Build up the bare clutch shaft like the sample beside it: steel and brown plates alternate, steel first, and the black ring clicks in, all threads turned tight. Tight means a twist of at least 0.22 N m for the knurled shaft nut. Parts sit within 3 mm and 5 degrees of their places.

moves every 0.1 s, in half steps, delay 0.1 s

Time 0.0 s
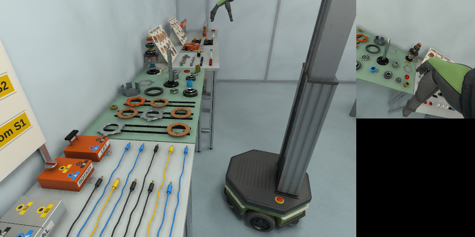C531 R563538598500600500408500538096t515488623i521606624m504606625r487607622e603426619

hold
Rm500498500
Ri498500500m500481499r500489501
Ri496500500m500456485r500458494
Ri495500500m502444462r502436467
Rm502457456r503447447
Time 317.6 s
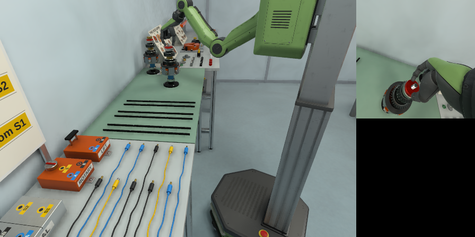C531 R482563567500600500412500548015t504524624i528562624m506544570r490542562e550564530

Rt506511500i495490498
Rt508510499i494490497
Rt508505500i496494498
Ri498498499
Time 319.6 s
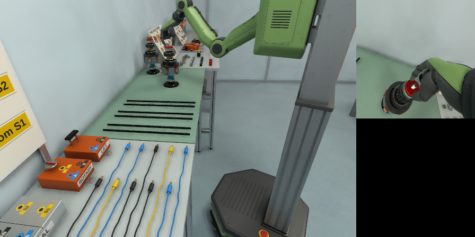C531 R482564567500600500412500548012t502525624i530560624m506544570r490542562e550564530

Rt508511499i494490497
Rt508506499
Ri497497499
Rt504500500i498500500
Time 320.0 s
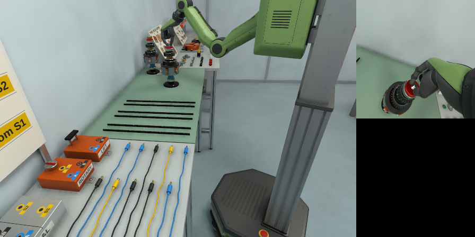C531 R482564567500600500412500548000t507536623i526551621m506544570r490542562e550564530

Rt504500500i497501500
Rt505500499i496501499
R502500502t505500498i496501499
Rt505501499i496501500
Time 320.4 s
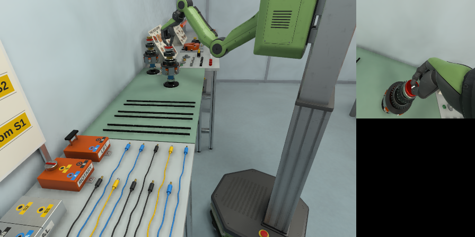C531 R482563567500600500412500548000t512535623i523550621m506544570r490542562e550564530

Rt504501499i496500500
Rt504500500
Rt500489502i497509503
Rt500486502i498512502
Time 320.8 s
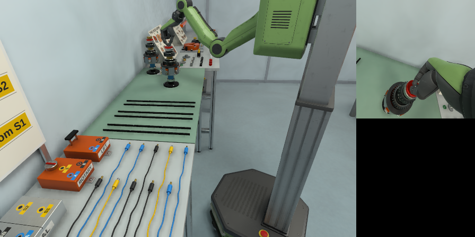C531 R481564566500600500412500548000t518536622i518552621m506544570r490542562e550564530

Rt499487501i498513502
Rt496493500i502506500
Rt489498500i508501500
R496500496t485503500i513496500
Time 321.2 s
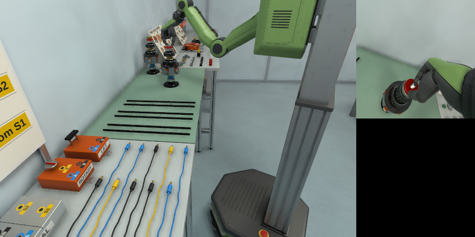C531 R483564568500600500412500548017t517522624i516565623m506544570r490542562e550564530

Rt486506500i513494500
Rt493508500i507493500
Rt501510500i499491499
R500500500t506511499i494489497
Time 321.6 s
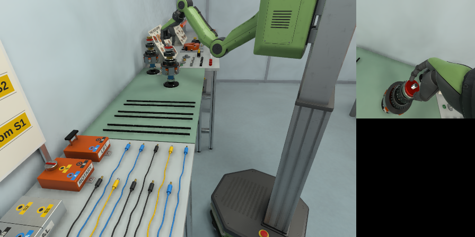C531 R482564567500600500412500548011t501526624i531559623m506544570r490542562e550564530

Rt509508500
Rt507504500
Rt505501500i498499500
Rt504500499i497501500
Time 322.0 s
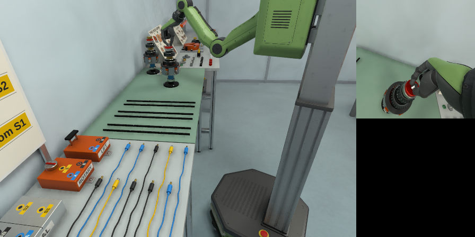C531 R482564567500600500412500548000t508536624i525549621m506544570r490542562e550564530

Rt504500499i496501500
R500500502t505500498i496501499
R502500502t505500499i496501500
Rt505501499i496500500
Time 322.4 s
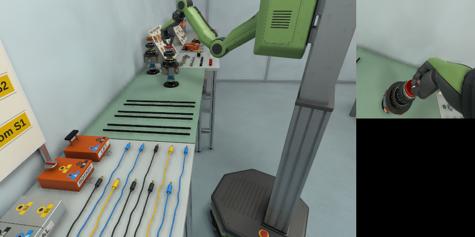C531 R482564567500600500412500548000t512535623i522551621m506544570r490542562e550564530

Rt504501500i497500500
R504498506t501490502i497508502
Rt500488502i498511502
Rt499486501i497513502
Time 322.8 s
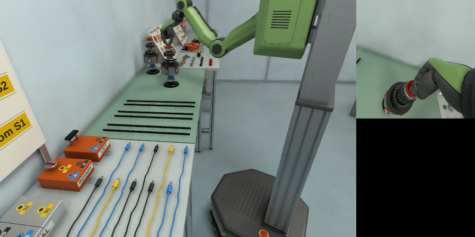C531 R481564566500600500412500548000t518534623i518553622m506544570r490542562e550564530

Rt498492500i500507500
Rt492497500i505503500
R498500496t487502500i512498500
Rt485506500i514494500
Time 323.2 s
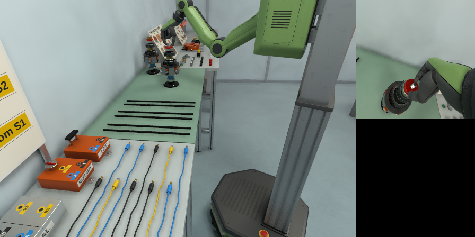C531 R482563568500600500412500548018t517521624i516565623m506544570r490542562e550564530

R500502500t490507500i510493500
Rt498509500i502492499
Rt505510499i496490498
Rt508511499i494489497
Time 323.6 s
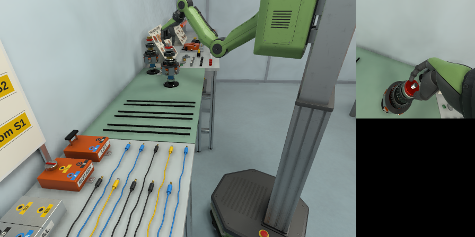C531 R482564567500600500412500548008t501528624i531558623m506544570r490542562e550564530

Rt507505500i495493498
Rt505502500i497498499
Rt505500500i498501500
Ri497501500
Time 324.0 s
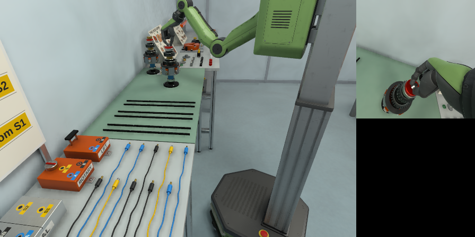C531 R482564567500600500412500548000t509536624i524549621m506544570r490542562e550564530

Rt505500499i496501500
Rt505500498i496501499
Rt506500498i496501499
hold
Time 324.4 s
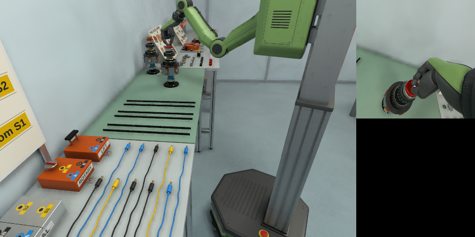C531 R482564567500600500412500548000t514535623i521551621m506544570r490542562e550564530

R504498506t503500500i498500500
Rt499489502i497509503
Rt499486502i497512503
R506500506t498487502i497512502
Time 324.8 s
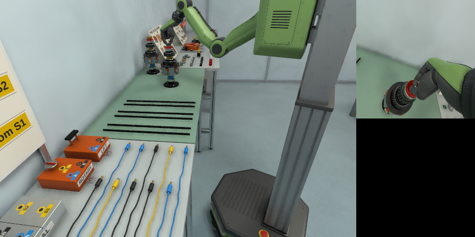C531 R482564566500600500412500548000t518534622i518554621m506544570r490542562e550564530

Rt495493500i503506500
R498500498t489499500i510500500
R496500496t485504500i514496500
Rt486506500i512494500
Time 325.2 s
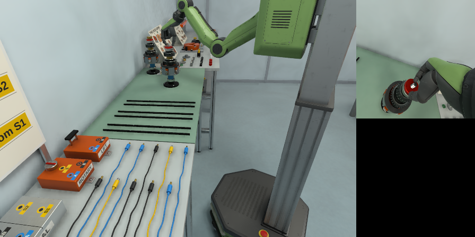C531 R483564568500600500412500548018t515522624i517565623m506544570r490542562e551564530

Rt495508500i505493499
Rt503510500i498491499
Rt508511499i494489497
Rt509507500
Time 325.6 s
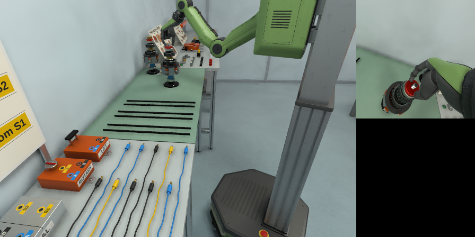C531 R482564567500600500412500548006t502530624i530557623m506544570r490542562e550564530

hold
Rt504500500i498500500
Rt504500499i497501500
Rt504500499i496501500
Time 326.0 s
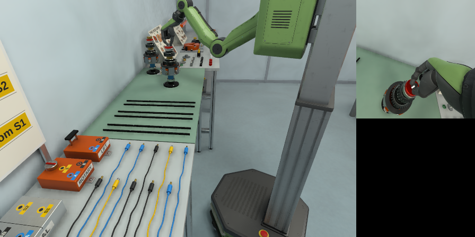C531 R482564567500600500412500548000t510536624i525549621m506544570r490542562e550564530

R500500502t505500499i496501500
Rt505500499i496501500
Rt505501499i496500500
R504500504t504501499
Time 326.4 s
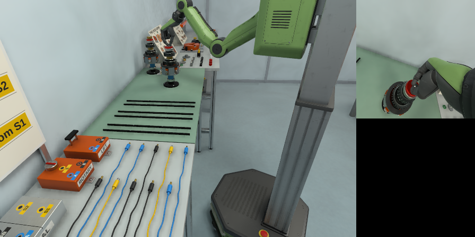C531 R482564567500600500412500548000t515535623i520551621m506544570r490542562e550564530

Rt500490501i497509502
Rt499487502i497512502
Rt499486502i498513502
Rt497492501i501507501
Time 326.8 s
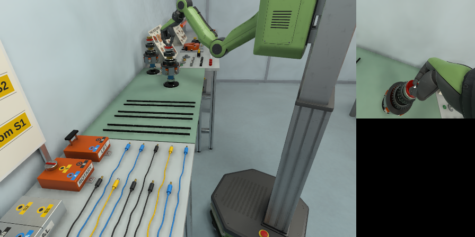C531 R482564567500600500412500548008t518529623i516558623m506544570r490542562e550564530

Rt491497500i507502500
Rt486503500i513497500
R498500498t485506500i513494500
Rt491508500i508493500
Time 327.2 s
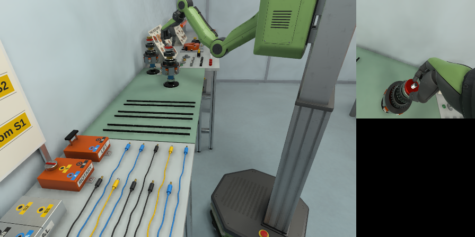C531 R482564567500600500412500548018t512521624i520565624m506544570r490542562e551564530

Rt499509500i500492499
Rt506511499i495490497
Rt508510499i494490497
Rt508505499i496494498
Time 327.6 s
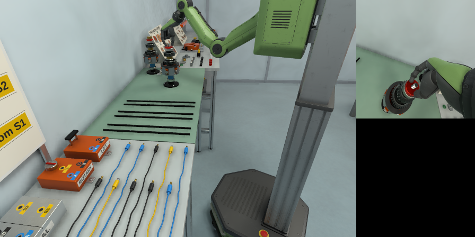C531 R482564567500600500412500548005t502530624i529556623m506544570r490542562e550564530

Rt505501500i498498500
Rt505499500i498501500
Rt505500499i497501499
R500500502t505500499i496501499
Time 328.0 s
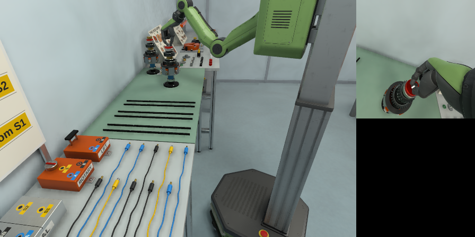C531 R482564567500600500412500548000t510536624i524550621m506544570r490542562e550564530

Rt505500498i496501499
Rt505501499i496500500
Rt504501499i497500500
Rt503500500
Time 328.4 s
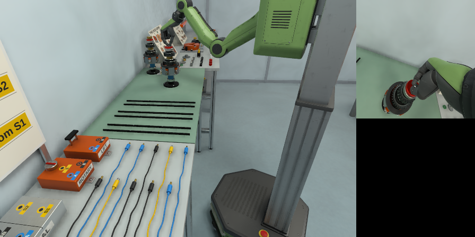C531 R482564566500600500412500548000t516535622i519552621m506544570r490542562e550564530

R506498506t499488502i497510503
Rt499485502i497513503
Rt497487501
Rt493494500i504505500
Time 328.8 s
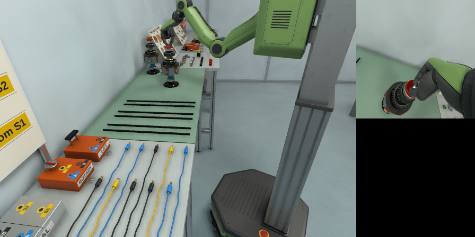C531 R482564567500600500412500548010t518527624i516560623m506544570r490542562e550564530

Rt488500500i511500499
R498500496t485505500i514496499
R498502498t489507500i511494500
Rt496508500i504492500
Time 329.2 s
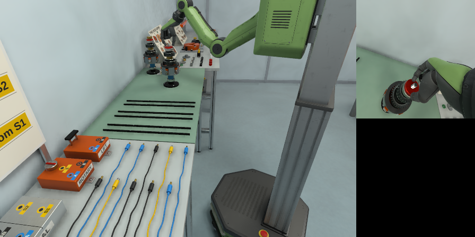C531 R482564567500600500412500548016t506523624i525563623m506544570r490542562e550564530

Rt504510500i497490499
Rt508511499i494489497
Rt508506500i495493498
Rt506503500
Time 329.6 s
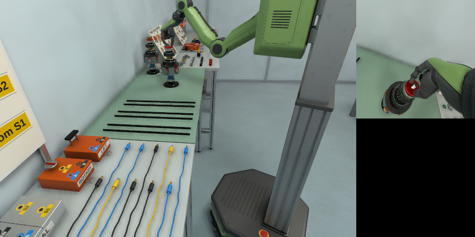C531 R482564567500600500412500548000t505534624i527552622m506544570r490542562e550564530

Rt504500500i498500500
Rt504500499i497501499
Rt504500499i496501499
R502500502t505500498i496501499
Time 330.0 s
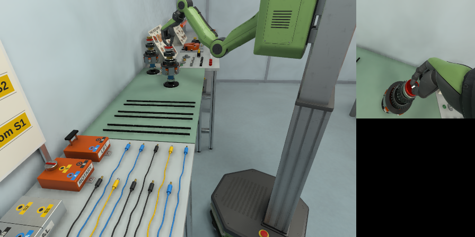C531 R482564567500600500412500548000t511535624i524549621m506544570r490542562e550564530

Rt505501499i496501500
R502498504t505501499i496500500
hold
Rt500489502i497509503
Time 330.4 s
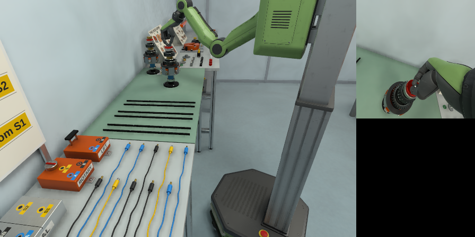C531 R482564566500600500412500548000t517536622i519552621m506544570r490542562e550564530

R505498508t499486502i497512502
Rt499486502i498513502
Rt496493500i502506500
R498500498t490498500i508501500
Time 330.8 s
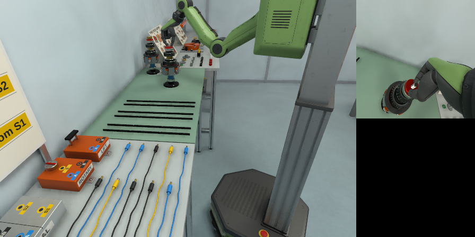C531 R482564568500600500412500548015t517524624i516563623m506544570r490542562e550564530

R498500496t485504500i513496500
Rt486506500i513494500
Rt493508500i507493500
Rt501509500i499491499
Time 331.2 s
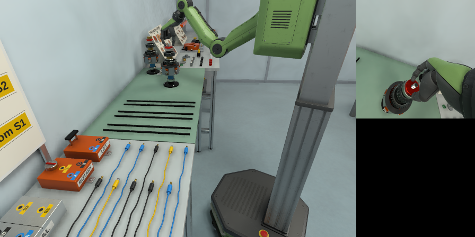C531 R482564567500600500412500548014t503524624i528562624m506544570r490542562e550564530

Rt507511499i495489497
Rt509507499i494491497
Ri496495498
Rt505501500i498499500
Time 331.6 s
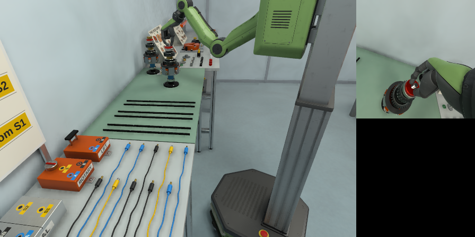C531 R482564567500600500412500548000t507536623i526550621m506544570r490542562e550564530

Rt504500500i498501500
Rt504500499i497501499
Rt505500499i496501499
Rt505500498i496501499
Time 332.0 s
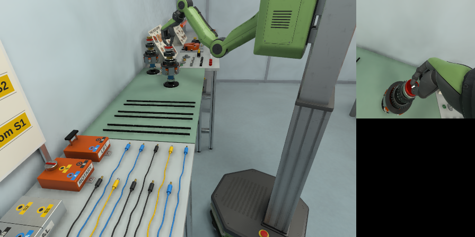C531 R482564567500600500412500548000t512535623i523551621m506544570r490542562e550564530

R502500504t505500499i496500500
Rt504500499
Rt500490502i496508503
Rt499488502i497511502
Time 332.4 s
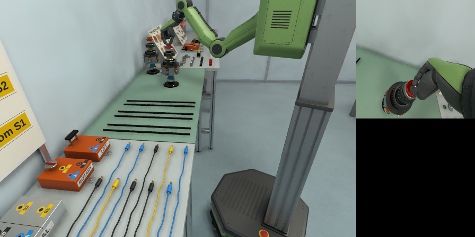C531 R482564566500600500412500548000t518536622i518552621m506544570r490542562e550564530

Rt499487502i497512502
Rt498492501i500507500
Rt493496500i506503500
R496500496t487502500i512498500
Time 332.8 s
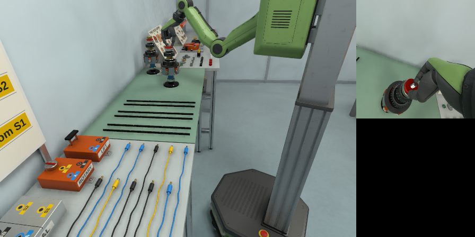C531 R483564568500600500412500548017t517523624i516564623m506544570r490542562e551564530

R498500498t485506500i514494500
Rt489507500i509493500
Rt498508500i502492499
Rt505510499i496490498
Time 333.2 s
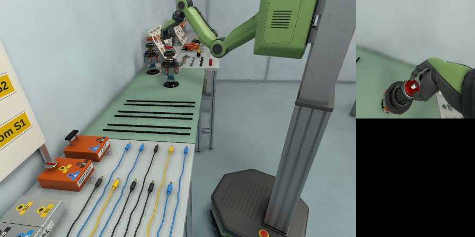C531 R482564567500600500412500548013t503525624i529561624m506544570r490542562e550564530

Rt508511499i494490497
Rt507506500i495494498
Rt505502500
Rt505500500i498500500
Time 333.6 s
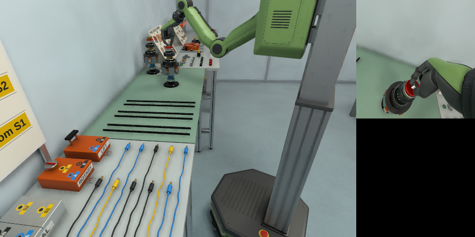C531 R482564567500600500412500548000t508536623i525549621m506544570r490542562e550564530

Rt505500499i497501500
Rt505500498i496501499
R502500502t505500498i496501499
Rt505500498i496500499
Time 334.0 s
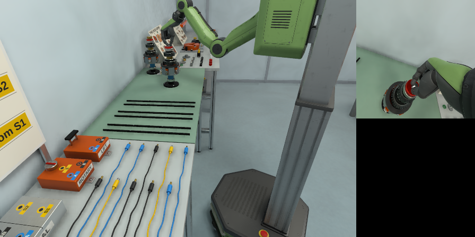C531 R482564567500600500412500548000t512535623i523551621m506544570r490542562e550564530

Rt505501500i497500500
Rt503500500
Rt500489502i497509502
Rt499486502i497512503
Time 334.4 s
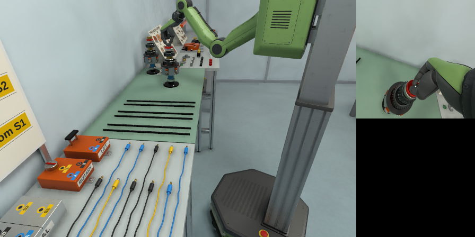C531 R481564566500600500412500548000t519536622i518552621m506544570r490542562e550564530

Rt498487502i497512502
Rt494493501i503506501
Rt489499500i510500500
R498500498t485504500i514496500
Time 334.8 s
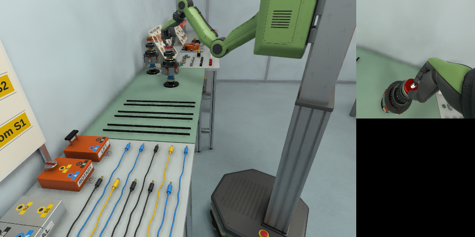C531 R483564568500600500412500548018t516522624i516564624m506544570r490542562e551564530

Rt487506500i512494500
Rt494508500i505493499
Rt502510499i498491498
R498500498t507511499i494489497
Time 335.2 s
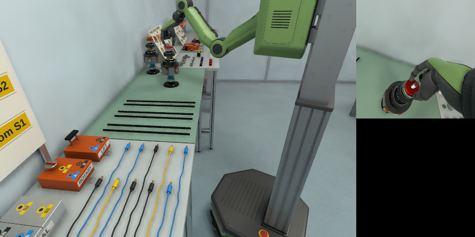C531 R482564567500600500412500548010t501527624i531559624m506544570r490542562e551564530

Rt509507500
Ri497496499
Rt505500500i498500500
Rt504500499i497501500
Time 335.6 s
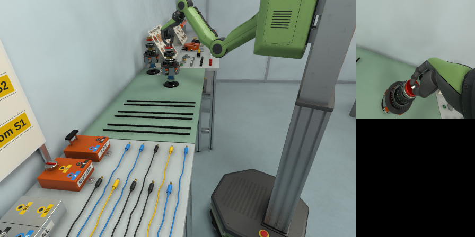C531 R482564567500600500412500548000t508536624i525549621m506544570r490542562e550564530

Rt505500498i496501499
R502500502t505500498i496501499
R502500502t506501499i496501500
Rt505501499i496500500
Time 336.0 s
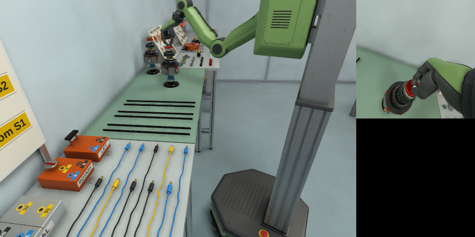C531 R482564567500600500412500548000t513535623i522551621m506544570r490542562e550564530

hold
R504500506t500490502i497509503
Rt499487502i497511502
Rt499486502i498513502
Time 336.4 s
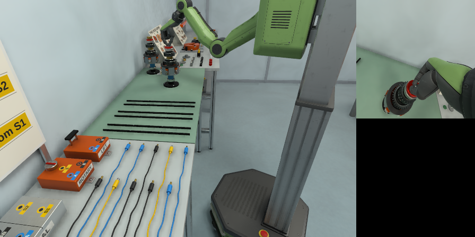C531 R481564566500600500412500548000t518536622i518552621m506544570r490542562e550564530

Rt497492500i501506500
Rt491497500i507502500
R498500496t486503500i512497500
Rt485506500i513494500
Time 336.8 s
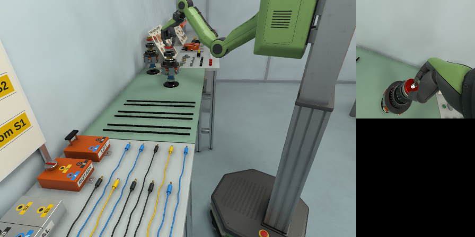C531 R482564567500600500412500548018t516522624i516565623m506544570r490542562e551564530

R500500500t491508500i508493500
Rt500509500i501492499
Rt506511500i495490498
Rt508510499i494490497
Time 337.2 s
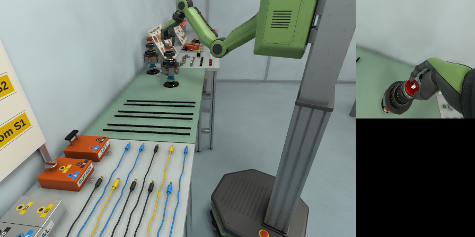C531 R482564567500600500412500548007t501529624i530557623m506544570r490542562e551564530

Rt508505499i496494498
Rt507505499i498499499
Rt507504498i498501499
Rt506505498i497501499
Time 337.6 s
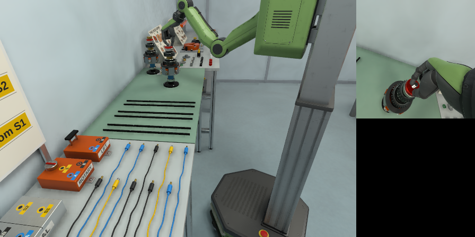C531 R482564567500600500412500548001t508531624i525550621m506544570r490542562e551564530

Rt507505498i496501500
R500500504t506504498i496500500
Rt505501499i496500500
Rt504501500i497500500
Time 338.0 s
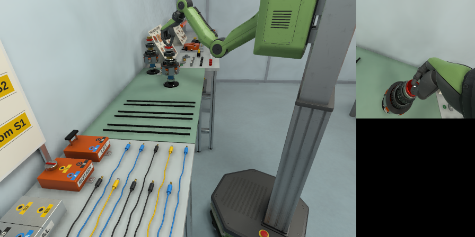C531 R482564567500600500412500548000t514535623i521551621m506544570r490542562e550564530

Rt503500500
Rt500488502i497510502
Rt499485502i497513503
Rt497487501i498512502
